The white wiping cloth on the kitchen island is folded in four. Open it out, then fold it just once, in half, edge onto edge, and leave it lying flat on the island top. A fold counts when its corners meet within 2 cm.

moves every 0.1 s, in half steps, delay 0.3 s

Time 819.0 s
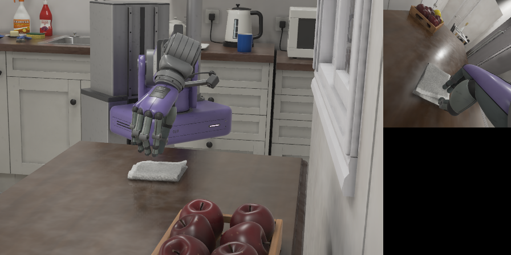C513 R481584575491599495464492407019t515529622i521563623m504563623r488564620l473569608e490542630

R494502499498486500500
R496502499498488500500l500499500
R496502499500492500500l500499500
R496502499500494500500
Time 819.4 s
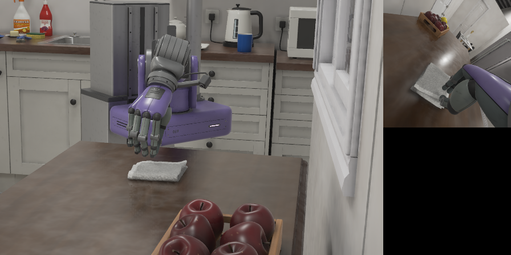C513 R479585575491599493475491404015t515532622i521562623m504563623r488564620l472567608e486543631

hold
hold
hold
R501504504498498500500l500501500
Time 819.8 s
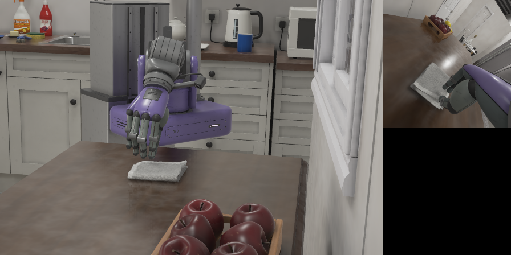C513 R479586574491599492481490402016t515532622i521563623m504563623r488564620l472565608e484543631

R502510508496498501500
R501512506
R501512504498500500500
hold
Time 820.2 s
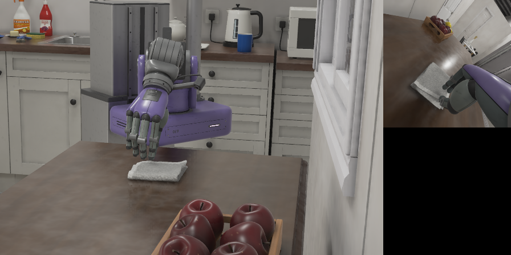C513 R479587575491599491482489402016t515532622i521563623m504563623r488564620l472566608e484544632

Rl500499500
hold
hold
hold
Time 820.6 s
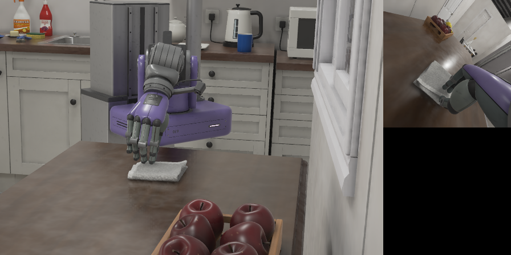C513 R479588575491599490482488402016t515532622i521563623m504563623r488564620l472565608e484546633

R500500500
R500502500
hold
R498502502
R498502502
hold
R500502500
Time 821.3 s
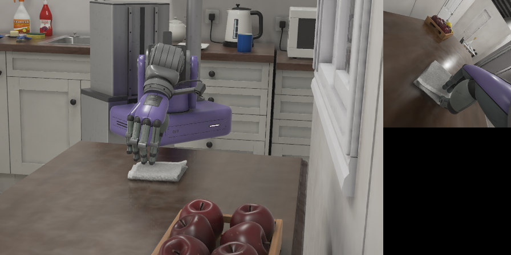C513 R479589575491599490482488402016t515532622i521563623m504563623r488564620l472565608e484546633

R500502500
R500502500
R500502500
R500504502
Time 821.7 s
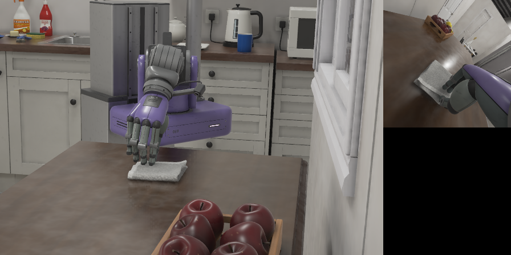C513 R479590575491599490482488402016t515532622i521563623m504563623r488564620l472565608e484547633

R500498500t499499500
R500498500
hold
Rt500499500
hold
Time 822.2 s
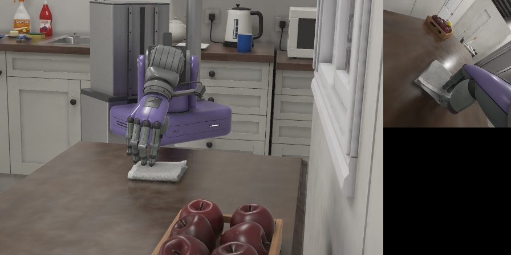C513 R479590575491599490482488402016t515532622i521563623m504563623r488564620l472565608e484547633

hold
R498502502492500502500
R499502504486500501500
R499502504
R498502502496500501500
hold
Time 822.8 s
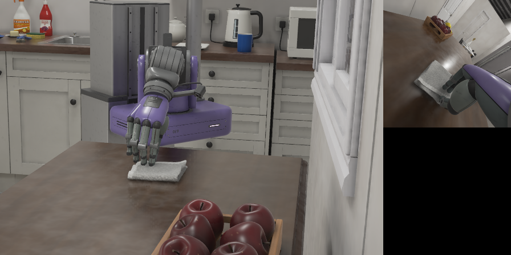C513 R479590575490598485482484403016t515532622i521563623m504563623r487564620l472565608e484549635

hold
hold
R499504496506500499500t499494501i500504500m500504500r500504500l500504500
R498504492510500498500t499489501i500507500m500507500r500507500l500507500
R496504491510500498500t500484501i500510500m500510500r500510500l500510499
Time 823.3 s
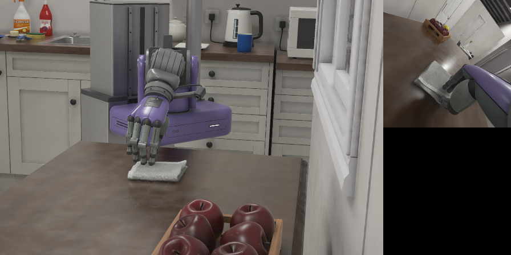C513 R479590576490598483482482403016t515533621i521563623m504563623r487564620l472565608e484549636

R496504493508500498500t500480500i500511500m500511500r500511500l501510499
R499502494t500476500i500512500m500511500r500511500l501509498
R499504494504500499500t500473499i500511500m500511500r500511500l500509498
R499504494504500499500t500473498i500511500m500511500r500510500l499510497
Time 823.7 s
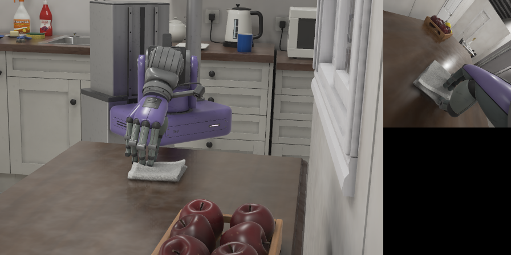C513 R478590574491599490482488402039t515521621i521575623m504575623r487576620l473577607e483547632

R499504494t501474497i500511499m500511500r500510500l499511497
R499504496502500500500t501477497i500511499m500511500r500511500l500510496
R499504496502500500500t502481497i500510498m500511500r500510500l500508497
R499502494t502484497i500511497m500511500r500511500l500508496
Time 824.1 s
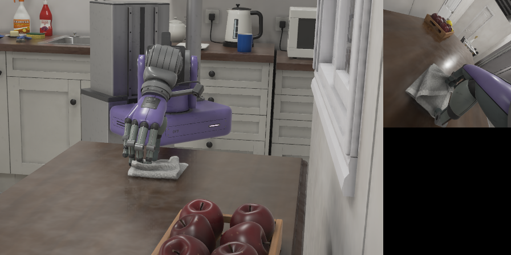C513 R478590573492599492482491402081t514494619i521589623m504589623r487590620l472590604e483546629

R499502494500500500500t502488497i500510497m500510500r500510499l500507496
R499502494500500500500t502495499i500506498
R499500494502500500500t502501501r500503500
R499500494t502506502
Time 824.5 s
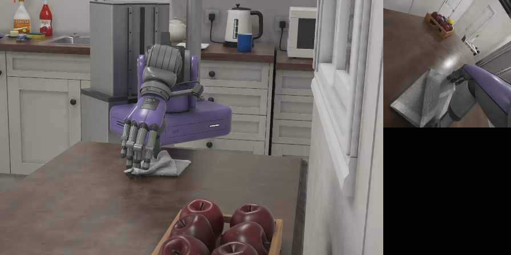C513 R478590572492599493482492402093t516476616i521601620m504602623r487602620l472599600e483546628

R499500494t501509502
R499500494500500500500t500510502
R499500494t499507502
R499500494500500500500
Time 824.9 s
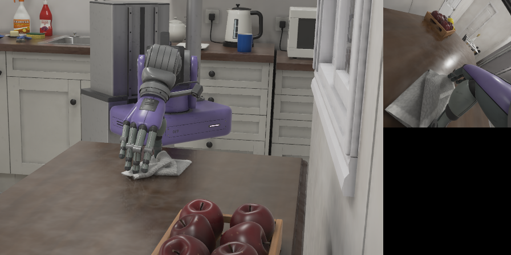C513 R478590570492600495482494402093t518480618i521603619m504605623r487605620l472601599e483546626

R497500495t499501501
R496500493500500500500t499500500
R498502492
R499502494
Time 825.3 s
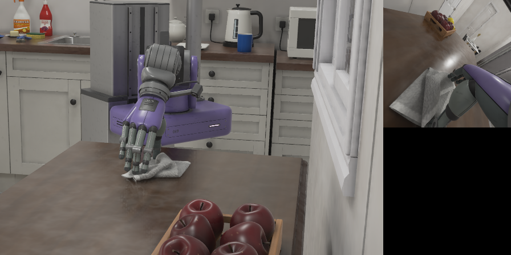C513 R478590569493600496482494402093t517484619i521603619m504605623r487605620l472601599e482546624

R499500494500500500500
R497500495
R496500493
R499500494
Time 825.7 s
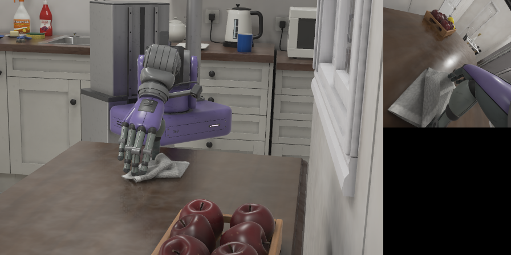C513 R477590568493600496482495402093t516483619i521603619m504605623r487605620l472601599e482546622

R499500494500500500500
R499500494
R499500494
R499500494t501501501
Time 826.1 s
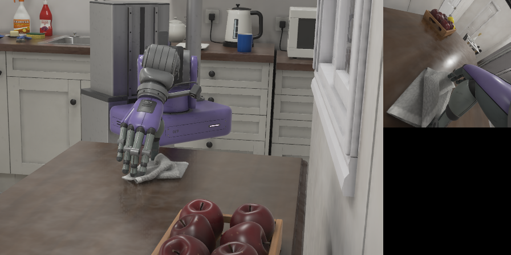C513 R477590566493600497482496402093t516483619i521603619m504605623r487605620l472601599e482545621

R499498494
R499492496500500500500
R500482498t501501500
R499468496
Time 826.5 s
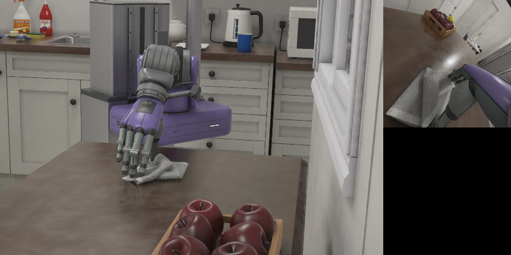C513 R477590565493600497482496402093t516483619i521603619m504605623r487605620l472601599e482545619

R496460493t499504502
R497470495t498506503
hold
R500496500
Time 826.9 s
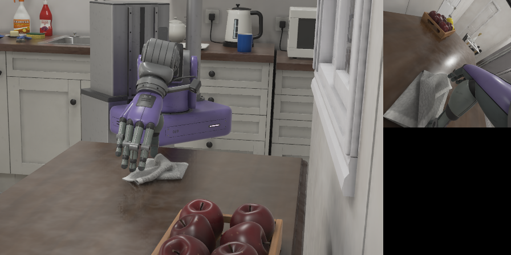C513 R477585564493600497482496402093t517485620i521603619m504605623r487605620l472601599e481541618

hold
hold
R500494502
R500482502e502484500
R500464500e500466498
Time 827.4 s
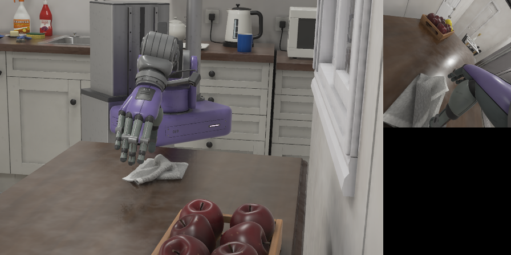C513 R476583564493600497482496402093t515490622i521603619m504605623r487605620l472601599e481539618

R500450500e500452498
R500444500e500446498
R500442502e500446500
R498456502e500458500
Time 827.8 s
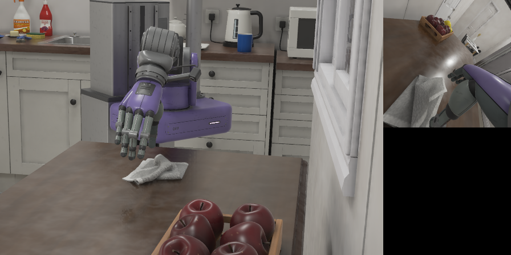C513 R477578563493600497482496402093t515490622i521603619m504605623r487605620l472601599e481533618

R498464502e500464500
R500474500e500472500
R500488500
hold
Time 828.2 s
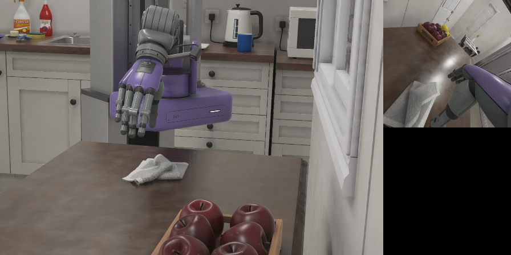C513 R476568564493600497482496402093t515490622i521603619m504605623r487605620l472601599e481523618

hold
hold
hold
R504502509500484500500t500501500i500499500m500499500r500499500l500499500
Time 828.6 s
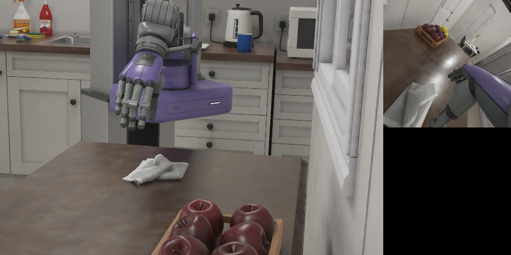C513 R476566563493600497482496402093t515490622i521603619m504605623r487605620l472601599e481522618

R510508516502468502500t500505500i500496501m500496500r500496500l500497502
R511512520502462502500t500508500i500493502m500492500r500493500l500495503
R510514518502460500500t500510500i500491503m500490500r500491500l500493503
R510514518502460500500t500510500i500492503m500489500r500490499l500493503
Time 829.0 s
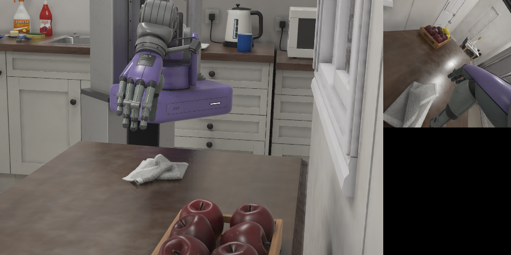C513 R477567565493600497493496400093t515492622i521602619m504603623r487603620l472600599e480523619

R510512518502460502500t500511500i500492502m500490500r500490499l500493503
R511512520502460502500t500511500i500492501m500490500r500490500l500496502
R510512518502460500500t500509500i500491501m500489500r500490500l500495502
R510514518502460500500t500507500i500490500m500494500r500495500l500494502
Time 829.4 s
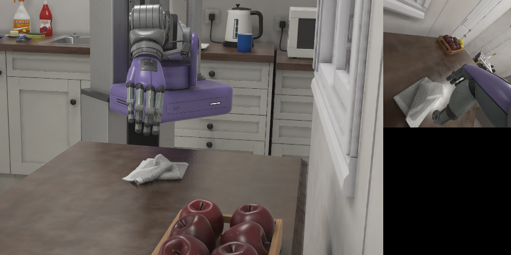C513 R480570569492600496524498403068t515506622i521590623m504588623r487589619l472590604e475525621

R510512518504462499500t500505500i500496500m500495500r500495500l500492502
R512512518504460501500t500505500i500498500m500496500r500495500l500496501
R510512518502460502500t500501500i500497500l500497501
R510514518502460500500t500506498i500493499m500496499l500497501
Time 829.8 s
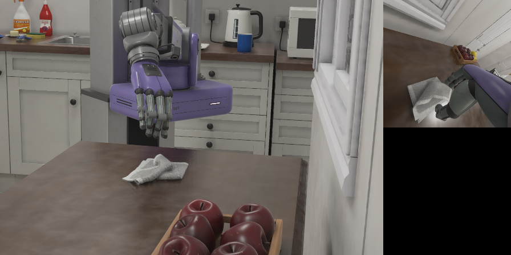C513 R482573572493600496547500412051t515514622i521580623m504580623r487582619l472584606e471527622

R510514518504460499500t500497500i500501500m500499500l500502500
R510516516504460501500t500499500i500501500l501500500
R510516516502460502500t500507499i500495500m500498500l500499500
R510516516502460500500t502523494i500485498m500494498
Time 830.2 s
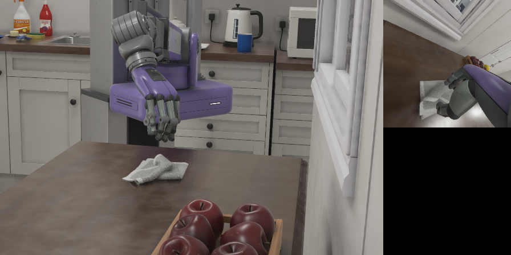C513 R484576576494600496570501429043t515519622i521576623m504576623r487578619l472581607e468529620

R510514516504462499500t500502500i500499500m500501500
R507518513504462501500t499492502i500506501
R504520509502462502500i500508501l501499500
R503522505502460500500
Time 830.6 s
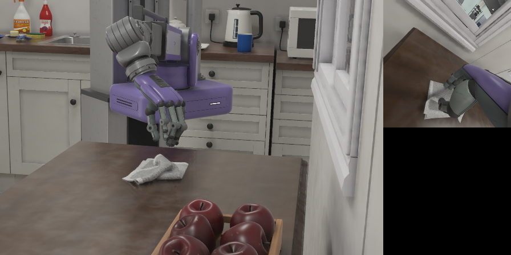C513 R486580579494600496588503452025t516531619i521569622m504573622r487578619l472580607e466532616

R501522504502462500500
R500514500502476500500
Rl500501500
hold
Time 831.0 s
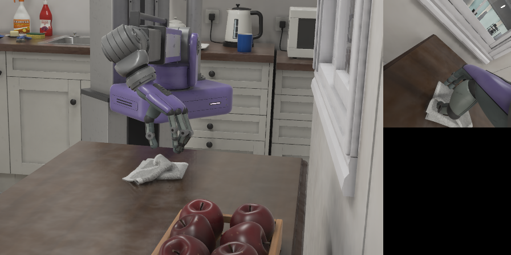C513 R487584580495600496597504478043t515519622i521577623m504577623r487578619l473579607e465535610

hold
R496508501502500502500
R494518501
R496522501500502502500
R498518502
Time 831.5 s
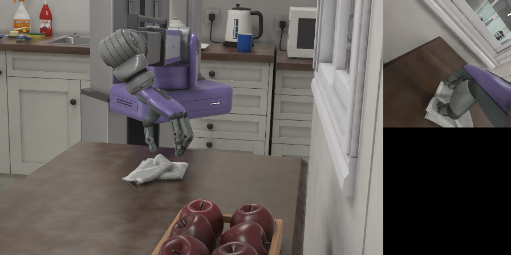C513 R487585580495600496598504482043t515518622i521577623m504577623r487578619l473580607e464536608

R500512502
R500508502
R500504500
R498502500
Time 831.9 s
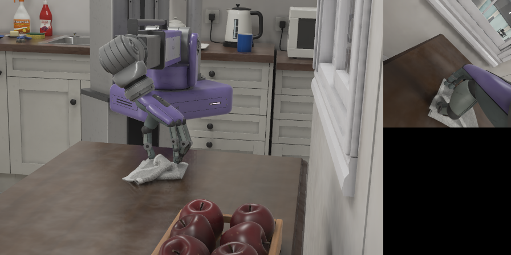C513 R486589580494600497598505481044t515518622i521577623m504577623r487578619l473580607e464539608

hold
Rm500501500
hold
Rt501499500
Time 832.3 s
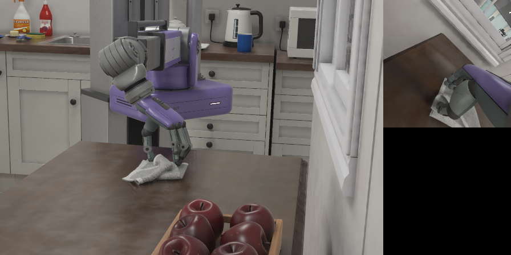C513 R486590580494600497598505481044t515518622i521577623m504577623r487578619l473580607e464540608

Rt501499499
Rt501496499i500503499m500503500r500503500l500502500
R497502503t500492499i500508499m500508500r500506500l499505499
R495504503t500487500i500512500m500512500r500509500l499508498
R494502501t500484500i500514500m500516500r500510500l500509497
R496502501t500483499i501517497m500519499r500511500l500509497
R496502501t500488499i501518495m500519498r500511500l500508497
